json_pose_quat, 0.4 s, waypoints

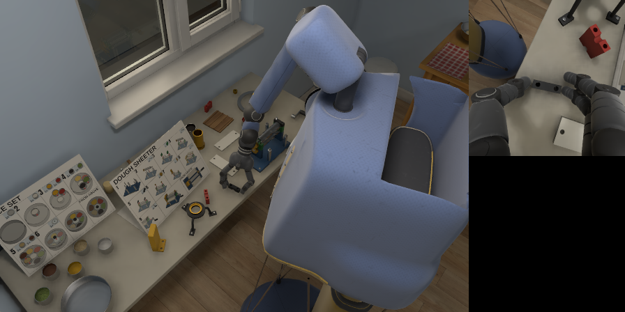R 422 -312 27, 9 44 -90, 100 -2 9, 60, tips 0 -42 177, 15 41 178, -15 41 178. Base. Camera 46 692 1523, 23 -60 -77, -93 -35 0
{"arm": {"position": [0.422, -0.312, 0.027], "rotation": [0.126, -0.690, -0.687, -0.190], "gripper": 0.060, "thumb": [0.000, -0.042, 0.177], "index": [0.015, 0.041, 0.178], "middle": [-0.015, 0.041, 0.178]}, "base": [0.000, 0.000, 0.000]}

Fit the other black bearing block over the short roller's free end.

{"arm": {"position": [0.422, -0.312, 0.025], "rotation": [0.124, -0.690, -0.687, -0.191], "gripper": 0.047, "thumb": [0.000, -0.036, 0.177], "index": [0.015, 0.034, 0.178], "middle": [-0.015, 0.034, 0.178]}}
